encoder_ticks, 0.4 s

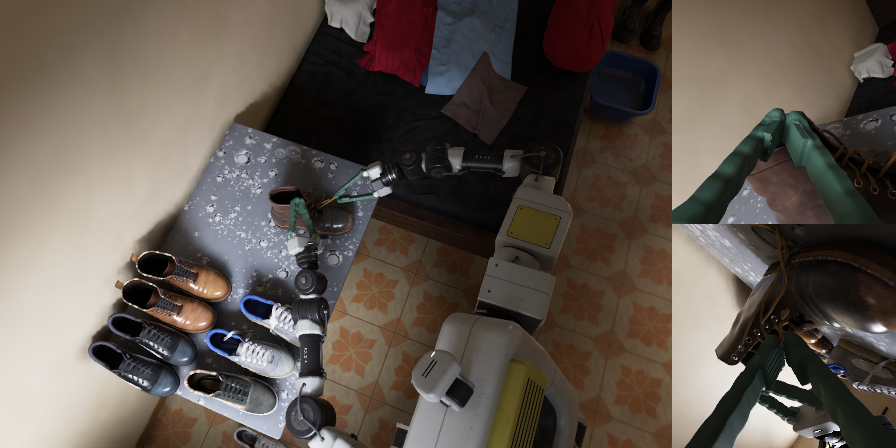R joints 122 95 -95 111 -12 18 -148, 643 -474 117, 75 55 -38, -63 40 -66, 1. L joints 110 -16 -84 57 9 -12 -159, 738 -380 188, 53 -84 4, -58 -40 -71, 0. Torso joints 209. Camera 352 135 1540, 17 -34 -93, -93 -38 -4
3432,3130,967,3310,1911,2247,367,1,3296,1870,1090,2701,2150,1910,240,0,209

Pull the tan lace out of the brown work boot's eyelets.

3416,3175,967,3305,1921,2290,384,0,3292,1867,1086,2692,2145,1913,241,0,208
